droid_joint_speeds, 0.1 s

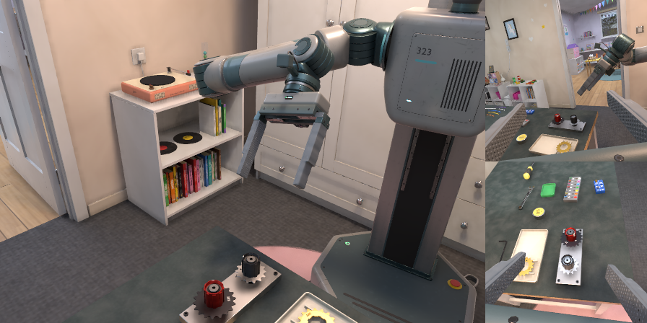R joints 73 46 -63 129 -133 94 87, 638 -193 206, 70 5 -71, -17 -96 -23, 128. L joints 41 31 6 103 -73 84 -35, 608 229 341, 25 -97 -7, -97 -25 -2, 128. Torso joints 576. Camera 1177 92 558, -74 -48 -47, -54 84 0

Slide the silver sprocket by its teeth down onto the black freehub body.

done
